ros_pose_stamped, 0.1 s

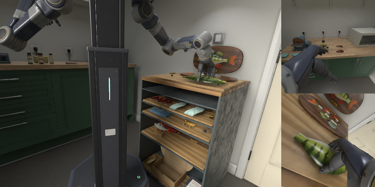R -81 -557 895, 0 0 -100, 44 -90 0, 89, tips 17 -5 125, 20 99 126, 3 99 125, -13 96 122, -27 94 107. L 399 318 1209, 51 -39 -76, -77 -61 -21, 96, tips 15 12 123, 21 -106 124, 4 -106 125, -13 -107 122, -28 -104 102. Base. Camera -754 39 1010, 92 -29 -26, -29 -96 4
right_pose: {position: {x: -0.0806, y: -0.5566, z: 0.8948}, orientation: {x: 0.974, y: 0.227, z: 0.001, w: 0.000}}
right_gripper: {position: 0.0890}
right_thumb: {thumb_x: 0.0166, thumb_y: -0.0050, thumb_z: 0.1249}
right_index: {index_x: 0.0204, index_y: 0.0992, index_z: 0.1258}
right_middle: {middle_x: 0.0035, middle_y: 0.0987, middle_z: 0.1250}
right_ring: {ring_x: -0.0129, ring_y: 0.0965, ring_z: 0.1216}
right_little: {little_x: -0.0271, little_y: 0.0941, little_z: 0.1074}
left_pose: {position: {x: 0.3991, y: 0.3183, z: 1.2086}, orientation: {x: 0.830, y: -0.440, z: 0.339, w: 0.055}}
left_gripper: {position: 0.0960}
left_thumb: {thumb_x: 0.0150, thumb_y: 0.0120, thumb_z: 0.1231}
left_index: {index_x: 0.0211, index_y: -0.1056, index_z: 0.1242}
left_middle: {middle_x: 0.0040, middle_y: -0.1062, middle_z: 0.1253}
left_ring: {ring_x: -0.0126, ring_y: -0.1069, ring_z: 0.1215}
left_little: {little_x: -0.0282, little_y: -0.1044, little_z: 0.1022}
base: {forward: 0.0000, left: 0.0000, turn_left: 0.000}

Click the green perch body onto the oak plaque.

right_pose: {position: {x: -0.0735, y: -0.5670, z: 0.9197}, orientation: {x: 0.974, y: 0.227, z: 0.000, w: 0.001}}
right_gripper: {position: 0.0746}
right_thumb: {thumb_x: 0.0168, thumb_y: 0.0409, thumb_z: 0.1225}
right_index: {index_x: 0.0198, index_y: 0.0746, index_z: 0.1276}
right_middle: {middle_x: 0.0039, middle_y: 0.0851, middle_z: 0.1249}
right_ring: {ring_x: -0.0123, ring_y: 0.0893, ring_z: 0.1219}
right_little: {little_x: -0.0274, little_y: 0.0958, little_z: 0.1072}
left_pose: {position: {x: 0.3991, y: 0.3185, z: 1.2087}, orientation: {x: 0.830, y: -0.440, z: 0.339, w: 0.055}}
